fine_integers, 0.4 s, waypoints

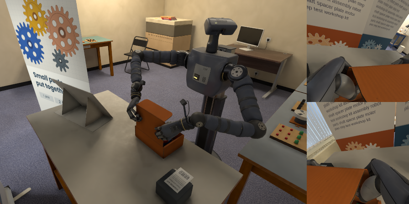R 604 -24 969, -4 79 -61, 100 5 0, 4, tips 14 28 124, 22 46 124, 4 47 125, -12 49 120, -27 49 109. L 596 113 972, 4 -80 -60, -100 -5 0, 4, tips 14 -29 124, 21 -47 125, 3 -48 124, -12 -50 120, -27 -49 109. Base. Camera 1103 671 1559, -57 -66 -49, -77 64 3
60375,-2402,96942,-16201,-17064,-7981,398,1388,2761,12415,2159,4632,12434,416,4686,12491,-1233,4901,11995,-2746,4866,10937,59603,11304,97154,17114,-16354,8534,385,1383,-2870,12402,2098,-4719,12462,253,-4791,12410,-1212,-5023,12017,-2697,-4913,10884,0,0,0

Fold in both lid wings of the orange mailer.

60395,-2336,96916,-16199,-17064,-7987,0,1434,5252,11620,1914,3371,11827,592,3304,11608,-1227,4868,11982,-2748,4855,10934,59643,11203,97041,17143,-16358,8523,0,1755,-6196,11012,1832,-2733,11468,552,-3792,11811,-1203,-4971,12008,-2785,-4918,10886,-3,0,-2
